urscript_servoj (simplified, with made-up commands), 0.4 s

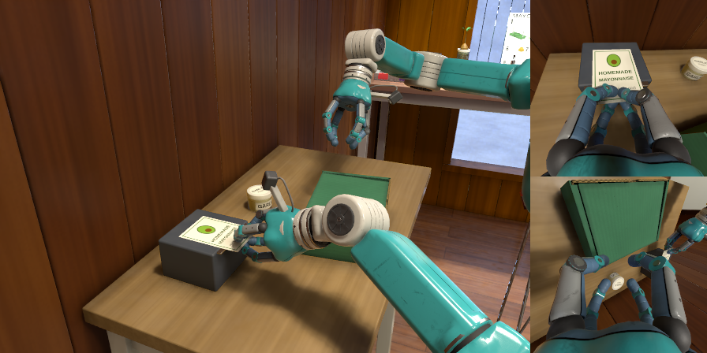R joints 71 60 -43 103 100 -75 28, 504 -158 153, 19 56 -81, 83 34 44, 40, tips 0 -27 123, 26 0 123, 0 26 123, -26 0 123. L joints 55 38 -39 94 -144 50 -11, 662 124 79, 79 -42 -45, 0 -73 68, 2, tips 0 8 123, 11 0 123, 0 -8 124, -10 0 124. Torso joints 370. Base. Camera 537 741 486, 13 -90 -42, -99 -14 -2
right: servoj([1.2349, 1.0509, -0.7465, 1.7964, 1.7414, -1.3026, 0.4871])
right: rq_move(175)
right: set_thumb([0.000, -0.027, 0.123])
right: set_index([0.026, 0.000, 0.123])
right: set_middle([0.000, 0.026, 0.123])
right: set_ring([-0.026, 0.000, 0.123])
left: servoj([0.9601, 0.6641, -0.6864, 1.6331, -2.5153, 0.8693, -0.1888])
left: rq_move(251)
left: set_thumb([0.000, 0.008, 0.123])
left: set_index([0.011, 0.000, 0.123])
left: set_middle([0.000, -0.008, 0.124])
left: set_ring([-0.010, 0.000, 0.124])
set_torso([0.370])
set_base([0.000, 0.000, 0.0000])

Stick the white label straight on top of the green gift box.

right: servoj([1.2349, 1.0506, -0.7465, 1.7954, 1.7415, -1.3028, 0.4863])
right: rq_move(174)
right: set_index([0.027, 0.000, 0.123])
right: set_middle([0.000, 0.027, 0.123])
right: set_ring([-0.027, 0.000, 0.123])
left: servoj([0.9744, 0.6671, -0.6836, 1.6309, -2.5011, 0.8802, -0.1918])
left: rq_move(255)
left: set_thumb([0.000, -0.001, 0.118])
left: set_index([-0.005, 0.000, 0.115])
left: set_middle([0.000, 0.009, 0.115])
left: set_ring([0.005, 0.000, 0.115])
